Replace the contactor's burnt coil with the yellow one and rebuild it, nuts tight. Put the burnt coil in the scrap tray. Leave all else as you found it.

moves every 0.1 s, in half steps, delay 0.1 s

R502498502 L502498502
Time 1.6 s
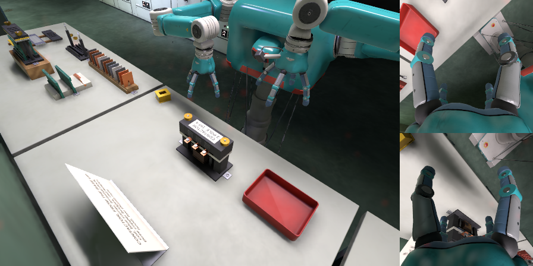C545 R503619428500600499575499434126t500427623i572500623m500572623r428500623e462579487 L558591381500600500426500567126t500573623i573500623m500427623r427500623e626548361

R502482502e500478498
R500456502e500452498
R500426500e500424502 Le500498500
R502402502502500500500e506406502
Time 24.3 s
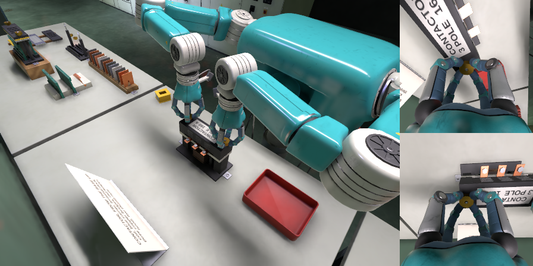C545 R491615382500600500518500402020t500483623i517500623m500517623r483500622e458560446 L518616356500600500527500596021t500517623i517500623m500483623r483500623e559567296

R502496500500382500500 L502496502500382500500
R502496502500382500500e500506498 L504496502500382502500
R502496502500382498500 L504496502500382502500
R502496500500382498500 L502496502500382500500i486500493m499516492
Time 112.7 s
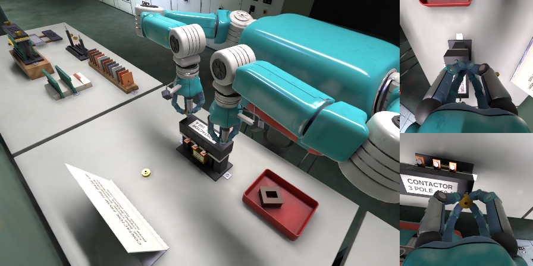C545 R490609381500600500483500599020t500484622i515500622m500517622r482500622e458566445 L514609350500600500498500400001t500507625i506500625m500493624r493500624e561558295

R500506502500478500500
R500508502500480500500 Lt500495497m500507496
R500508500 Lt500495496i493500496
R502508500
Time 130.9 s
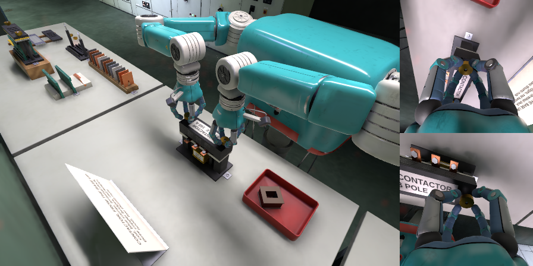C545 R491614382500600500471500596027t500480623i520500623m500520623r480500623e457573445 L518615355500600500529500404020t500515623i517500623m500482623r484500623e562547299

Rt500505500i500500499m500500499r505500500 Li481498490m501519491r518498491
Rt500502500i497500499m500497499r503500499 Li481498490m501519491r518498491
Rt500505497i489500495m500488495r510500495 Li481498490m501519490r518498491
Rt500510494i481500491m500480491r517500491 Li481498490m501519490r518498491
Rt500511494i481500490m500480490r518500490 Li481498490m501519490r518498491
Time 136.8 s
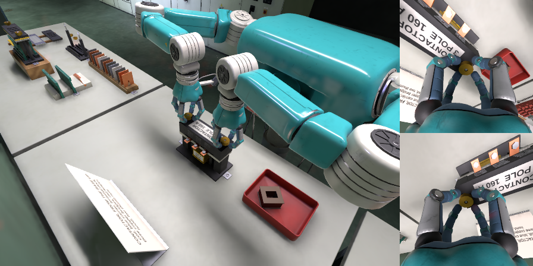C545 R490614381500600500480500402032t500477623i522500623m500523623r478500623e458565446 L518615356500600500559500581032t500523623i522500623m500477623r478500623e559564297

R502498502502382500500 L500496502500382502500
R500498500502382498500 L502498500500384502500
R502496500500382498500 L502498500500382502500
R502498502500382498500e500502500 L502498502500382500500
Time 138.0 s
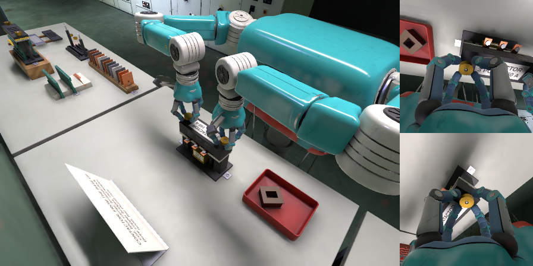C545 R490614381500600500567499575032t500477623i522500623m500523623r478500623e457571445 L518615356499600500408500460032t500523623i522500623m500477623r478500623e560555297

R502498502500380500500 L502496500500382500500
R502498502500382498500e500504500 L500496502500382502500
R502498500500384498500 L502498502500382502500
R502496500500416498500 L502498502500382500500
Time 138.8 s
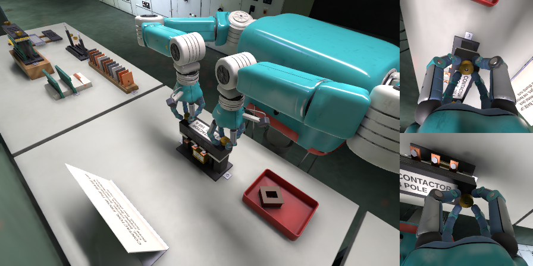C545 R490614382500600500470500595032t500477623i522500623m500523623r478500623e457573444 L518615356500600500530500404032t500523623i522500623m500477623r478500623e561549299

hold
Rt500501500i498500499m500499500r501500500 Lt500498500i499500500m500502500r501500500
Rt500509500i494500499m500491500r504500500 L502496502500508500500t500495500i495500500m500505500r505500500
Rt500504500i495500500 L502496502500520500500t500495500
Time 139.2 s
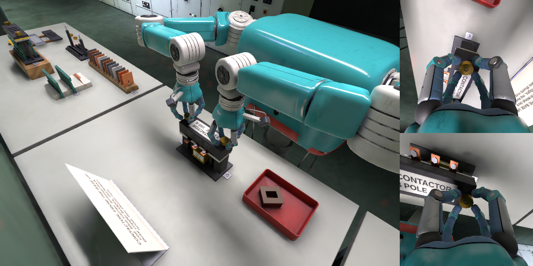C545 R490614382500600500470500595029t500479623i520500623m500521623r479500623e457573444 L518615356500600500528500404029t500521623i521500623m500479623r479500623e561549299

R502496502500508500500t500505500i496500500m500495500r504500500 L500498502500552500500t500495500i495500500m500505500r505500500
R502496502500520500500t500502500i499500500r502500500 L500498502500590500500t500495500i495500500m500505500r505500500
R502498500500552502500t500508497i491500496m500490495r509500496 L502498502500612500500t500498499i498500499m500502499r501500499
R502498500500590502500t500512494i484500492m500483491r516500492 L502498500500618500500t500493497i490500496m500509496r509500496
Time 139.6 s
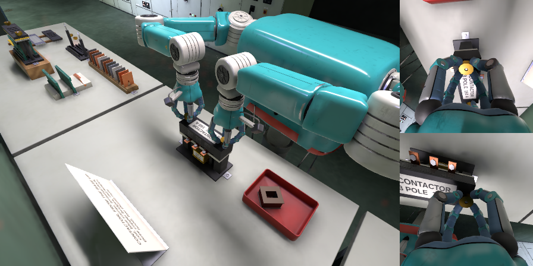C545 R490614382500600501488499599022t500483624i518500623m500518624r481500623e457573444 L518615356500600500471500404022t500518624i518500624m500482624r482500624e561552298

R502498500498612502500t500514492i481500489m500480488r518500490 L502498502500620500500t500488493i484500491m500516491r516500491
R502496502498618502500m500480489 L502498502500620500500t500486492i480500489m500520489r520500489
R502496502500618502500i483500491e500486502 L502496502500618500500r519500490e498508500
R502496500500618502500t500512494r516500492 L502496502498618500500r518500490
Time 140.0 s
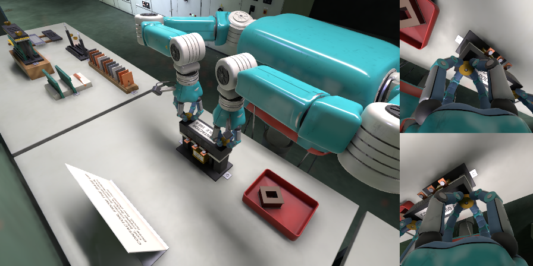C545 R490615382500600500567500575020t500484622i516500622m500517623r483500622e457571445 L518616356500600500408500461020t500516623i517500623m500483623r484500622e560556297

R502496500500618502500 L502496502498618500500
R502496500498620502500 L502496500500620500500
R502496500498618502500 L502496500500620498500
R502496500500618502500 L502496500500618498500
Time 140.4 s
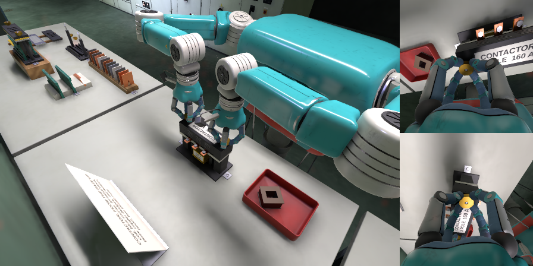C545 R490615382500600500600500497020t500484623i516500622m500517623r483500622e457569445 L518616356500600500411500546020t500516623i517500623m500483623r484500622e560559297

R502496500500618500500 L502496500500620500500
R502496500500618502500e500482504 L502496500500620500500
R502496500500618502500 L502496502500618500500
R502496500500618502500 L502496500500618500500
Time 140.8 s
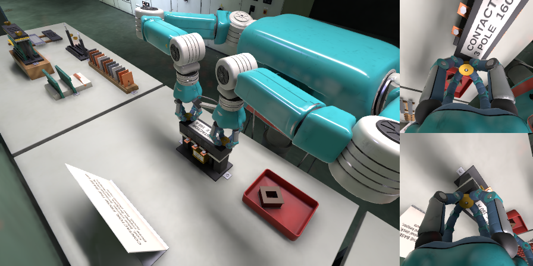C545 R491615382500600500562500422020t500484623i516500622m500517623r483500622e458566445 L518616356500600500479500598020t500516623i517500623m500483623r484500622e560562297

R502496500498618502500 L502496500500620500500
R500496500498618502500 L500496502500618498500
R500496500500618502500 L500496500500618498500
R500496500500620502500 L502496500500620500500e500500500
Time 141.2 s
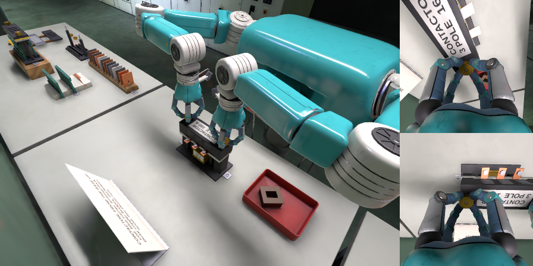C545 R491615382500600500480500402020t500484623i516500622m500517623r483500622e458565446 L518616356500600500562500578020t500516623i517500623m500483623r484500622e559565297

R500496500500618502500 L502496502500618500500
R500496500500618502500 L500496502500618500500
R500496500500618502500 L500496502500618500500
R500496500498620502500t500513493m501482490 L502496502500620500500
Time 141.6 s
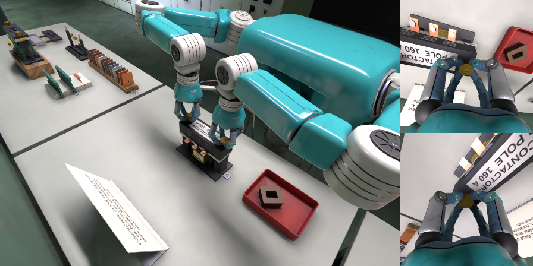C545 R491615382500600501412500453020t500484623i516500622m500517623r483500622e458563446 L518616356500600500600500503020t500516623i517500623m500483623r484500622e559566296

R500496502498620502500 L502496502498620500500
R500496502500618502500e502482502 L500496502498618498500
R500496502500618500500 L500496502500584498500
R500496502500616502500 L502496502500536500500
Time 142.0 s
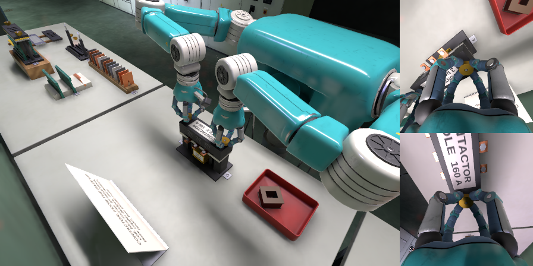C545 R491615381500600500407500537020t500484623i516500622m500517623r483500622e458560446 L518616356500600500573500432020t500516623i517500623m500483623r484500622e559568297

R500494502500584502500
R502494502500538500500
L502496502500500500500
Rt500511494i486500492m501484492r513500493
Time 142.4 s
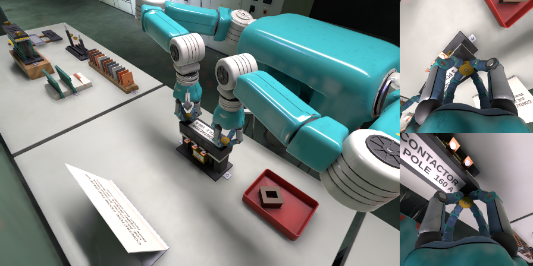C545 R490615381500600500428500569020t500484623i516500622m500517623r483500622e458559446 L518616356500600500570500429020t500516623i517500623m500483623r484500622e559568297

Rm501484492
Rm501484492
Ri486500493m501484492r513500494
hold
R502492502
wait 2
R502494502500498502500t500507496i491500495m501489495r509500496 Lt500491496i487500494m500512494r512500495
R502494502500494502500t500502499i498500499m500497499r502500499 Lt500498499i497500499m500503499r503500499
R502494504500488500500t500499500i501500500m500501500r499500500 Lt500501500i501500500m500499500r499500500
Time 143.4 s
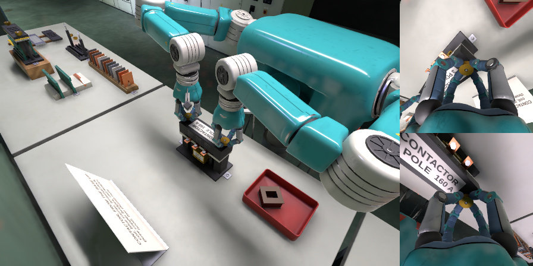C545 R491615381500600501427499568021t500483623i517500622m500517623r482500622e459559446 L518616356500600500571500429020t500517623i517500623m500483623r483500623e559568296

R502494502500476498500t500498500i502500500m500502500r498500500 L502496502500496500500t500502500i502500500m500498500r498500500
R502494502500440498500t500497500i503500500m500503500r497500500 L502496502500488500500t500503500i503500500m500497500r497500500
R502496502500404500500r497500500 L502496500500474500500t500503500i503500500
R502498502500386500500 L502498500500438500500m500498500
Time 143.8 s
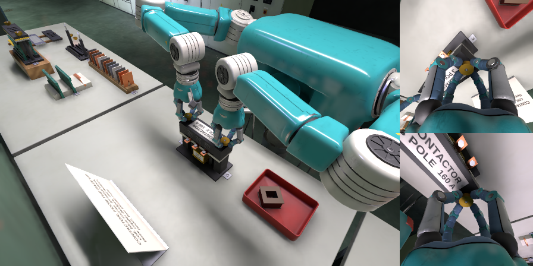C545 R491614382500600500409500541027t500480623i520500623m500520623r480500623e458560446 L518615356500600500575500434026t500520623i519500623m500480623r480500623e559567296

R502498502500382498500t500498500i501500500m500502500r499500500 L500498502500402502500i502500500m500498500r498500500
R502498500500382498500i501500500e498506502 L500498502500386502500t500501500
R502498500500382498500i502500500 L502498502500384500500t500501500i501500500
R502496500500382498500r499500500 L502496500500382500500i501500500m500499500r499500500
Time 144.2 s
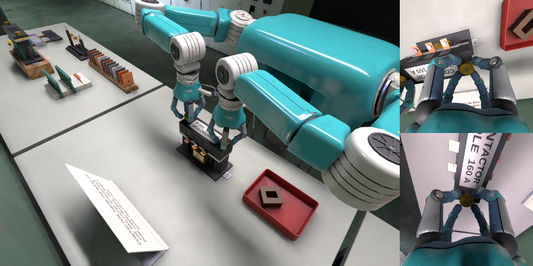C545 R491614382500600500410500457031t500478623i521500623m500522623r478500623e458562446 L517616356500600500600500498030t500522623i522500623m500478623r478500623e559566296

R500498502500382498500 L502496500500382500500
R500498502500382500500 L502498502500382502500
R502498502500382500500 L502498502500382502500
R504498502500384498500 L502496500500382500500
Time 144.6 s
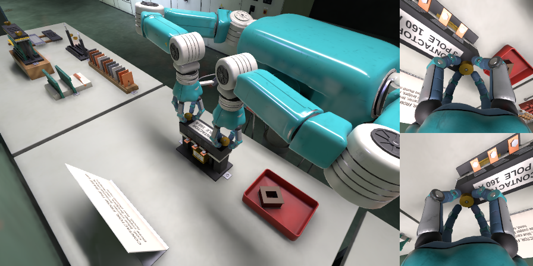C545 R490614382500600500475500403031t500478623i522500623m500522623r477500623e458565446 L518616356499600500566500575031t500522623i522500623m500478623r478500623e559564296

R502498502500382498500e500504500 L500496500500380500500
R500496500500382500500 L500498502500382500500
R500496500500382500500 L502498502500380502500
R502496500500382498500 L502496500500382502500
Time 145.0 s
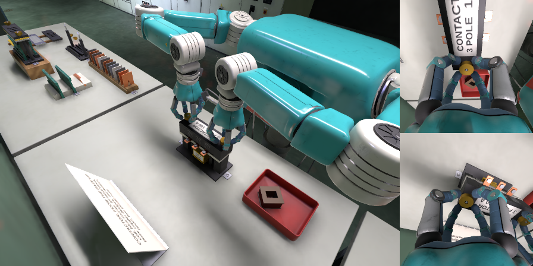C545 R491614382500600500558500418031t500478623i523500623m500522623r477500623e457567446 L518616356500600500484500599031t500522623i522500623m500478623r478500623e559562297

R502498502500382498500 L502496500500382500500
R502498502500382500500 L502498502500382500500
R502498502500382500500 L502498502500380502500
R502496500500382500500 L502498502500380502500
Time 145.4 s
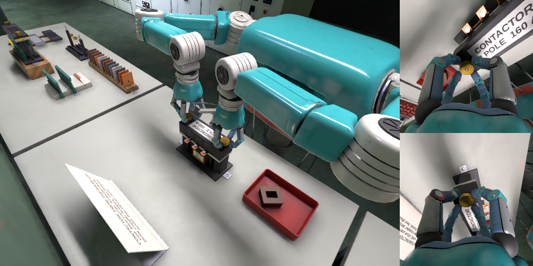C545 R491614382500600500600500492031t500478623i523500623m500522623r477500623e457570445 L518615356500600500414500551031t500522623i522500623m500478623r478500623e560559297

R502498500500382498500e500502500 L502498502500382500500
R502498502500382498500 L500496502500382500500
R500496502500382500500 L500496500500382500500
R502498502500380500500 L502498500500380500500
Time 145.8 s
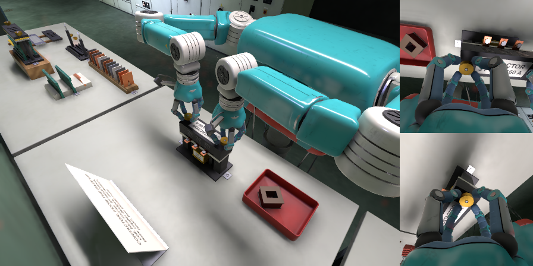C545 R491614382500600500571500571031t500478623i523500623m500522623r477500623e457571445 L518615356500600500406500467031t500522623i522500623m500478623r478500623e560556297

R502498500500382498500 L502498500500380502500
R502498502500384498500 L502498502500382502500e502478506
R500496502500390500500 L502496502500382500500
R502496502500430500500 L502496502500382500500
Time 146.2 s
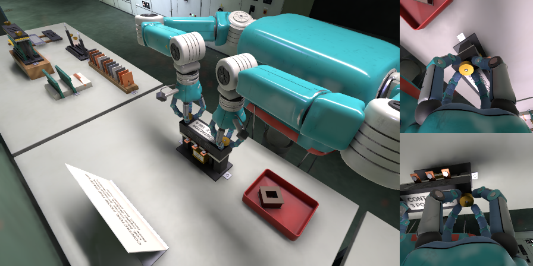C545 R491614382500600500492500600031t500478623i523500623m500522623r477500623e457573445 L518616356499600500465500406031t500522623i522500623m500478623r478500623e561552298

R502498500500474500500 L500496500500390500500
L502498502500432500500
L502498502500474500500
R502496502
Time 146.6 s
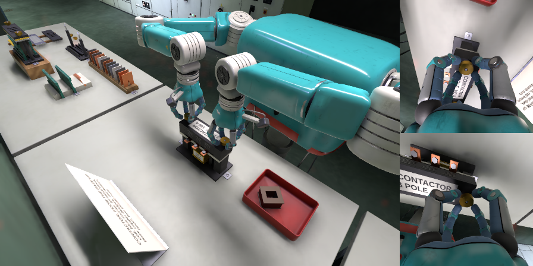C545 R491614382500600500471500596031t500478623i523500623m500522623r477500623e457573444 L518615356500600500528500404031t500522623i522500623m500478623r478500623e561549299

hold
Rt500504500i497500500m500495499r503500500 L500496500500502500500t500496500i496500500m500504500r504500500
Rt500505500i491500500m500494499r509500500 L500496500500512500500t500495500i495500500m500505500r505500500
R502498502500502500500t500505500i494500501m500495500r504500501 L502498502500528500500t500495500i495500500m500505500r505500500
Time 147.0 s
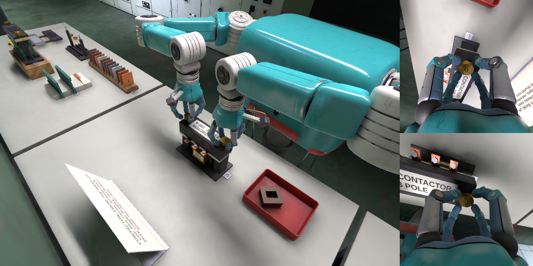C545 R491614382500600500471500596028t500480623i521500623m500521623r478500623e457573444 L517615356500600500527500404028t500520623i521500623m500479623r479500623e561549299

R502498500500510500500i498500500m500501500r505500500 L502498502500564500500t500495500i495500500m500505500r505500500
R502498500500526500500t500503499i496500498m500496498r504500498 L502498502500598500500t500499500m500501500
R502498502500564500500t500508496i487500493m500487494r512500494 L502498502500614500500t500495497i492500496m500508496r508500496
R500498502500598502500t500512493i480500489m500480490r518500490 L502498502500618500500t500490494i485500492m500516492r515500492
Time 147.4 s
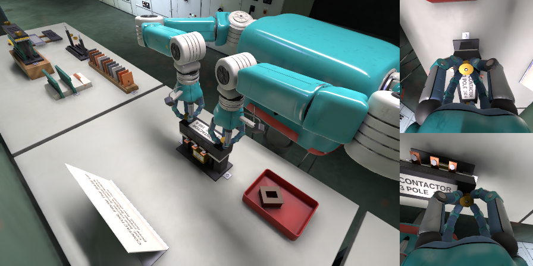C545 R491614381500600500486500599023t500482623i519500623m500519623r483500623e457573444 L518615356500600500474500404023t500518624i518500624m500481624r482500624e561553298

R500496502500612502500t500513493r518500490 L502498502500618500500t500486492i481500488m500520488r520500488
R502496502500616502500t500512494e500484502 L502496502500618500500t500487493i482500489m500519489r519500489
R502496502500618502500t500507496i488500494m500488494r511500494 L502496502498618500500i482500490m500518490
R502496502500618502500 L502496502498618500500r518500490
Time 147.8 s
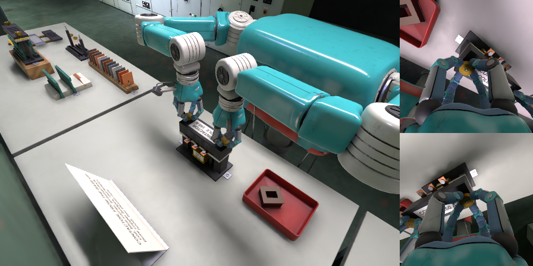C545 R491614382500600500564500577020t500484622i517500622m500517622r484500622e457570445 L518616356500600500409500458020t500516622i516500622m500483622r484500623e560556297

R502496502498618502500 L502496502500618500500
R502496502500618502500m500489495 L502496502500618500500
R502496502500618502500 L502496502500620500500
R502496502500618502500 L502496502500618498500
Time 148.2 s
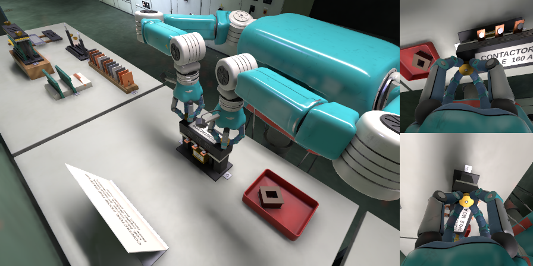C545 R490614382500600500600500501020t500483622i517500622m500517622r483500622e457569445 L518616356499600500410499543020t500516622i516500622m500483622r484500623e560560297

R502496502500616502500 L502496500500618498500
R502496502500618502500e500488502 L502496502500620500500
R502496502500618502500 L502496500500618500500
R502496502498618502500 L502496500500618500500
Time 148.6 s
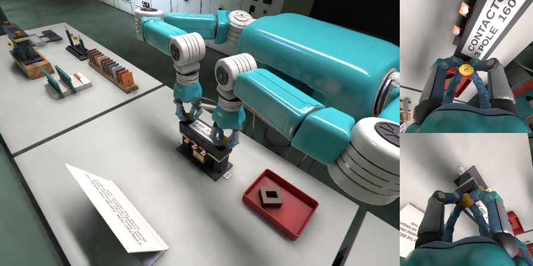C545 R490614382500600500565501424020t500483622i517500622m500517622r483500622e457567445 L518616356500600500475500597020t500516622i516500622m500483622r483500623e559563297

R502496502498618502500 L502494502500618500500
R502496502500618502500e502486500 L502494500500620500500
R502496502500618500500 L502496500498618500500
R502496502500618500500 L502496502498618500500
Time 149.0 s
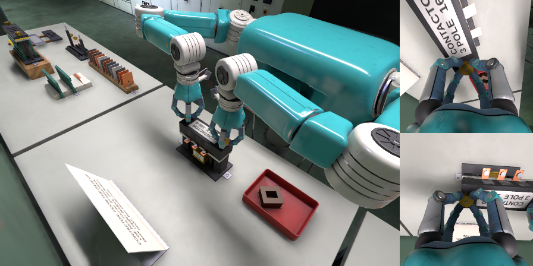C545 R490614382500600500485500401020t500483622i517500622m500517622r483500622e458565446 L518616356500600500558500581020t500516622i516500622m500483622r484500623e559565296

R502496500500618502500 L502496502500618500500
R502496500500616502500 L502494500500618498500
R502496502500618502500e502482502 L500494500500618498500
R502496502500618502500 L500496502500620500500e500500500
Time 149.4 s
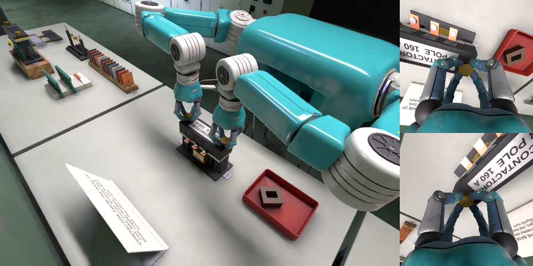C545 R491614382500600500415500448021t500483622i517500622m500517622r483500622e458562446 L518616356500600500600500508020t500516622i517500622m500483622r484500623e559567297

R502496500500618502500 L502496502500618500500
R502496500498618502500t500508496i487500493m501487494r512500494 L500494502500610500500
R502496502498618502500t500508497i488500494m501488495r511500495 L500494502500570500500
R502496502500610502500 L502496502500528500500
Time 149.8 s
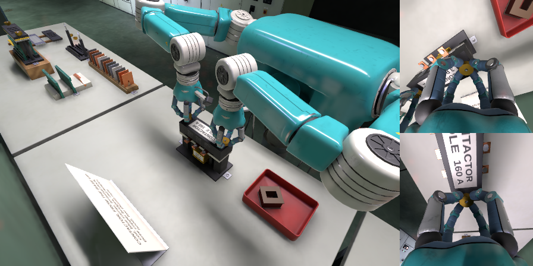C545 R491614382500600500405500531020t500483622i517500622m500517622r483500622e458560446 L518616356500600500575500433020t500516622i517500622m500483622r484500623e559568296

R502496502500570500500
R502496502500526500500
hold
hold
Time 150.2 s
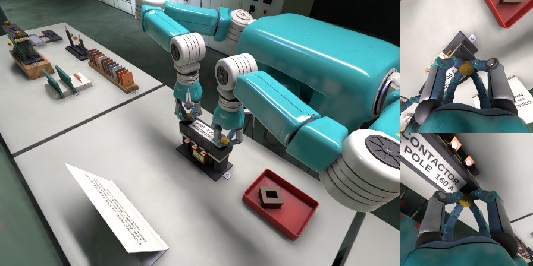C545 R491614382500600500426500567020t500483622i517500622m500517622r483500622e458559446 L518616356500600500571500429020t500516622i516500622m500483622r484500623e559568297

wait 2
L500494502
Li483501491m499518491
hold
Ri487500494m501487494r512500495
Li483501491
Li483501491m499518490r519501489
Rt500504498i493500497m500493497r506500497 Lt500494497i491500496m500509496r510500495
R502498502500498500500t500501500i499500500m500499500r500500499 Lt500500501i499500500m500501500r501500500
R502498502500492500500t500498500i501500500m500501500r498500500 Lt500501500i501500500m500499500r499500500
R502498500500484500500t500497500i503500500m500503500r497500500 L502494502500496502500t500502500i502500500m500497500r497500500
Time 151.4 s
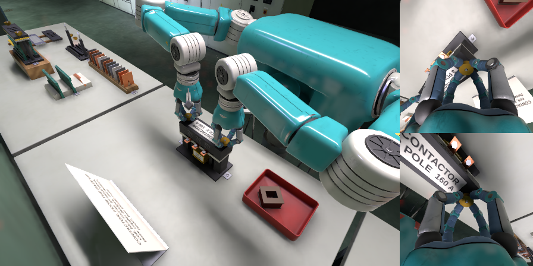C545 R491614382500600500425500566022t500482623i518500623m500518623r482500622e458559446 L518616356500600500571500429022t500518623i518500623m500482623r482500623e559568297

R500498500500458500500r497500500 L502496502500490500500t500503499i503500499m500497499r497500499
R500498502500420498500t500498500m500502500 L502498502500484500500
R502498502500394498500 L502498502500460500500i502500500m500498500r498500500
R502498502500384498500t500499500 L502498502500420500500t500501500i502500500m500498500r498500500
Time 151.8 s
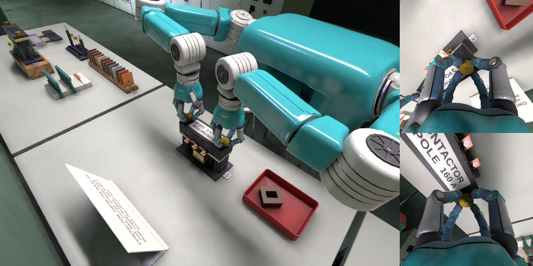C545 R491614382500600500404500530028t500480623i521500623m500521623r480500622e458561446 L518615356500600500578500437028t500521623i520500622m500480622r480500622e559567297

R502496500500382498500t500499500i501500500m500501500r499500500e500504498 L502498500500392500500i502500501m500498501r498500501
R502496500500382500500t500498500 L502498500500384502500t500501501
R502496500500382500500i501500500m500501500r498500500 L502496502500382502500
R502498502500382498500m500501500 L502496502500382500500t500501500
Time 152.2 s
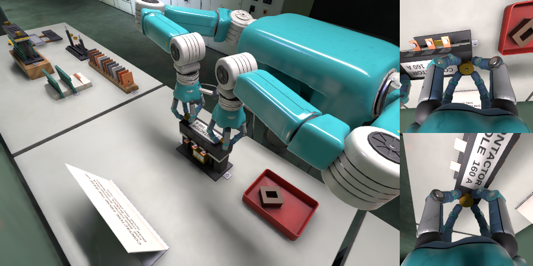C545 R491614382500600500416500446030t500478623i521500623m500521623r479500622e458563446 L518615356499600500600501510031t500522623i522500623m500478623r478500623e559566297

R500498502500382498500 L500498502500382500500
R500498502500382498500 L500498500500382502500
R502498500500382498500i501500500 L502498500500382502500
R502498500500382500500 L502498500500380500500
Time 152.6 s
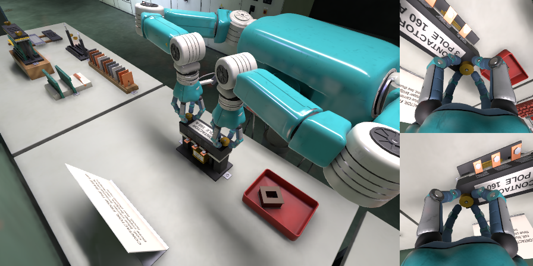C545 R491614382500600500487500401031t500477623i522500623m500522623r477500622e457566446 L517615356499600500557500582032t500522623i522500623m500478623r477500623e559564297

R502496502500382500500e500506498 L502496502500380500500
R502496502500382500500 L502496502500382502500
R502498502500382498500 L502498502500382502500
R502498502500382498500 L502498500500382500500
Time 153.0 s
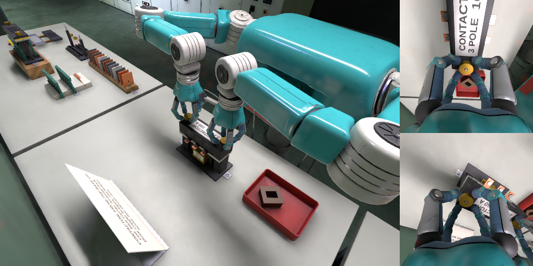C545 R491614382500600500568500427032t500477623i523500623m500522623r477500622e457568445 L518615356500600500473500596032t500523623i522500623m500478623r477500623e559561297

R500496500500384500500 L500496500500382500500
R502498500500382500500 L500496502500382502500
R502498502500382500500e500504498 L502498502500382502500
R502498502500382500500 L502498502500382500500
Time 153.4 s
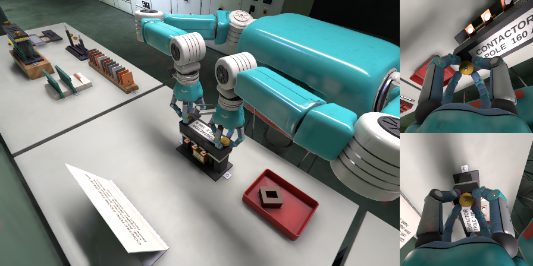C545 R491614382500600500600500504032t500477623i523500623m500522623r477500622e457570445 L517615356500600500409500541032t500523623i522500623m500478623r477500623e560559297

R502496502500382498500 L502498502500382500500
R502496500500384498500 L502496502500382502500e502480504
R500498500500382500500 L502498500500382502500
R500498502500382500500 L502496500500382500500
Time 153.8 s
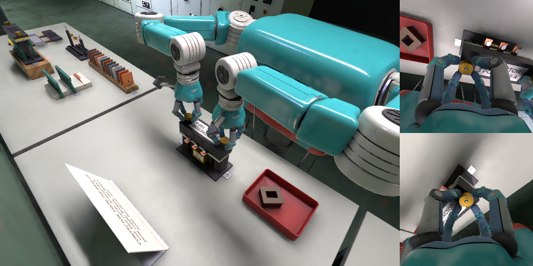C545 R491614381500600500562500579032t500477623i523500623m500522623r477500622e457572445 L518615356499600500410499456032t500523623i522500623m500478623r477500623e560555298

R502498502500382498500 L502498500500382500500
R502498502500382498500e500504500 L500498502500380500500
R502496500500410500500 L502496502500382500500
R502496500500454500500 L502496502500382502500
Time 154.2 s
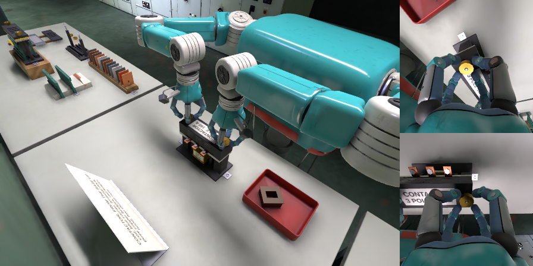C545 R491615382500600500481500598032t500477623i523500623m500522623r477500622e457573445 L518616356500600500476500403032t500523623i522500623m500478623r477500623e561552299

L502496502500408502500
L502498502500454500500
hold
L500498500
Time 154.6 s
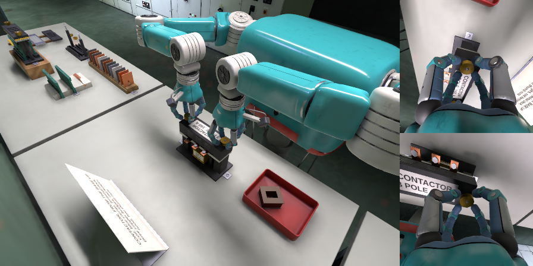C545 R491614381500600500470500595032t500477623i523500623m500522623r477500622e457573444 L518615356500600500528500404032t500523623i522500623m500478623r477500623e561550299

hold
Rt500508500i493500500m500496500r507500500 L502498502500506500500t500496500i495500500m500505500r506500500
Rt500509500i491500500r509500500 L502498502500516500500
R502498502500506500500t500504500i496500500m500496500r504500500 L502498502500544500500t500496500i495500500m500506500r506500500
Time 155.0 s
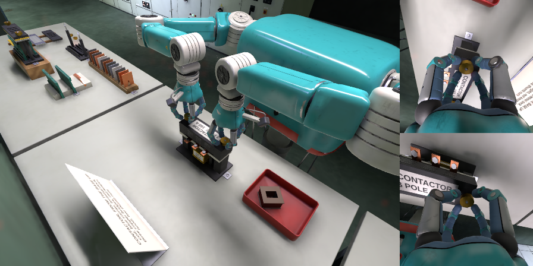C545 R491614381500600500471500596027t500481623i520500623m500521623r480500623e457573444 L518615356500600500525500403028t500521623i521500623m500479623r480500624e561550299

R502498502500516500500i499500500m500499500r499500500 L502496502500584500500t500495501i494500500m500506500r506500500
R500498504500544502500t500505497i492500496m500492497r507500497 L502498502500610500500t500495500i499500499r501500499
R500498502500582502500t500511495i484500492m500485493r514500493 L502498500500618500500t500496498i492500497m500507497r509500496
R502496502500608502500i485500493m500487494 L502498502498618500500t500491494i485500492m500515492r516500491e496510500
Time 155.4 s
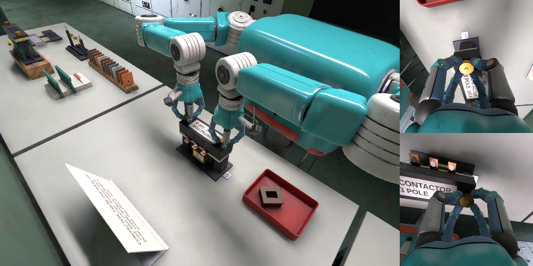C545 R491614382500600500494500600022t500483623i518500623m500518623r483500623e457573445 L518615356500600500463500407022t500518624i518500624m500483624r482500624e561554298

R502496502500616502500i487500494m500489495 L502498502498618498500t500487492i479500488m500521487r522500488
R502496502500618502500r511500495 L500496502500618498500i480500489m500519489r520500489
R502496502500618502500 L500496500500618500500
R502496502498618502500t500510495i486500493m500488494r512500494 L500496502500618500500
